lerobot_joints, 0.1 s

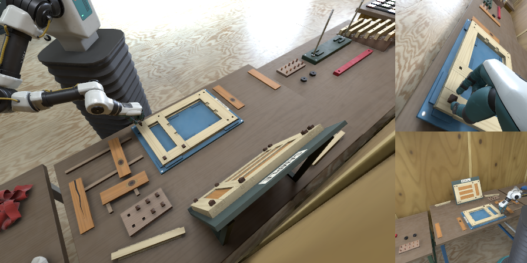R joints -32 52 129 54 -47 -19, 299 -277 890, 4 3 -100, 72 69 5, 8, tips 15 30 124, 15 61 126, 7 45 63, -11 43 56, -22 42 51. Torso joints 437. Base. Camera 718 -814 1560, -16 60 -79, 98 18 -6
{"j1.pos": -31.7, "j2.pos": 51.6, "j3.pos": 129.1, "j4.pos": 53.7, "j5.pos": -47.2, "j6.pos": -19.2, "grip.pos": 8, "thumb_x.pos": 15.1, "thumb_y.pos": 30.1, "thumb_z.pos": 124.2, "index_x.pos": 15.4, "index_y.pos": 60.8, "index_z.pos": 125.9, "middle_x.pos": 6.9, "middle_y.pos": 44.9, "middle_z.pos": 63.2, "ring_x.pos": -10.5, "ring_y.pos": 42.9, "ring_z.pos": 56.2, "little_x.pos": -22.1, "little_y.pos": 41.9, "little_z.pos": 50.7, "t1.pos": 436.8, "forward.pos": 0.0, "left.pos": 0.0, "turn_left.pos": 0.0}

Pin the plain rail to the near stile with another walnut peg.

{"j1.pos": -31.7, "j2.pos": 51.6, "j3.pos": 129.0, "j4.pos": 53.7, "j5.pos": -47.2, "j6.pos": -19.2, "grip.pos": 10, "thumb_x.pos": 15.2, "thumb_y.pos": 29.5, "thumb_z.pos": 124.2, "index_x.pos": 15.0, "index_y.pos": 63.1, "index_z.pos": 126.0, "middle_x.pos": 6.4, "middle_y.pos": 45.4, "middle_z.pos": 67.8, "ring_x.pos": -10.5, "ring_y.pos": 42.3, "ring_z.pos": 59.7, "little_x.pos": -21.7, "little_y.pos": 40.3, "little_z.pos": 53.8, "t1.pos": 436.8, "forward.pos": 0.0, "left.pos": 0.1, "turn_left.pos": 0.0}
